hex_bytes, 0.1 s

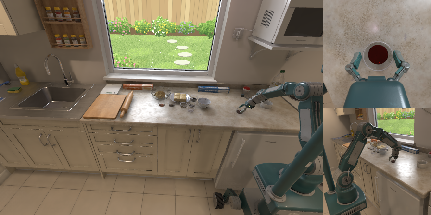R 658 732 1052, -55 82 17, 31 0 95, 70. Base. Camera 1668, 1 56 83, 100 -1 0

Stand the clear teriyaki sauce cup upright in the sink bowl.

8008008008008008002FA800800800
